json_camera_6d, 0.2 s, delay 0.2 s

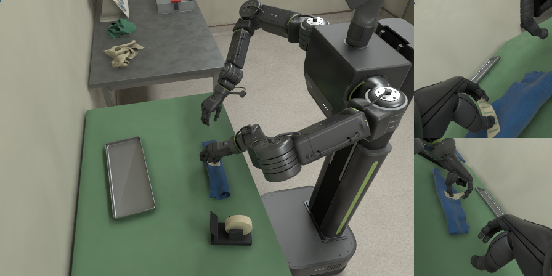R 18 -68 1272, -9 77 63, -73 38 -57, 31, tips 12 17 104, 20 61 105, 5 61 105, -8 34 55, -18 33 50. L 10 81 1163, -32 66 67, 95 25 21, 27, tips 13 -20 104, 20 -59 105, 5 -59 105, -8 -34 55, -18 -33 50. Base. Camera 912, -2 -71 -70
{"right": {"position": [0.018, -0.068, 1.272], "rotation": [0.674, 0.511, -0.533, -0.733, 0.377, -0.566], "gripper": 0.031, "thumb": [0.012, 0.017, 0.104], "index": [0.020, 0.061, 0.105], "middle": [0.005, 0.061, 0.105], "ring": [-0.008, 0.034, 0.055], "little": [-0.018, 0.033, 0.050]}, "left": {"position": [0.010, 0.081, 1.163], "rotation": [0.029, -0.705, 0.709, 0.946, 0.248, 0.208], "gripper": 0.027, "thumb": [0.013, -0.020, 0.104], "index": [0.020, -0.059, 0.105], "middle": [0.005, -0.059, 0.105], "ring": [-0.008, -0.034, 0.055], "little": [-0.018, -0.033, 0.050]}, "base": [0.000, 0.000, 0.000]}

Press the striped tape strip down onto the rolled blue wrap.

{"right": {"position": [0.018, -0.068, 1.272], "rotation": [0.674, 0.512, -0.533, -0.733, 0.377, -0.565], "gripper": 0.031, "thumb": [0.012, 0.018, 0.104], "index": [0.020, 0.061, 0.105], "middle": [0.005, 0.061, 0.105], "ring": [-0.008, 0.034, 0.055], "little": [-0.018, 0.033, 0.050]}, "left": {"position": [0.011, 0.082, 1.165], "rotation": [0.029, -0.705, 0.709, 0.946, 0.249, 0.209], "gripper": 0.067, "thumb": [0.013, 0.005, 0.103], "index": [0.020, -0.077, 0.105], "middle": [0.005, -0.078, 0.105], "ring": [-0.008, -0.034, 0.055], "little": [-0.018, -0.033, 0.050]}, "base": [0.000, 0.000, 0.000]}
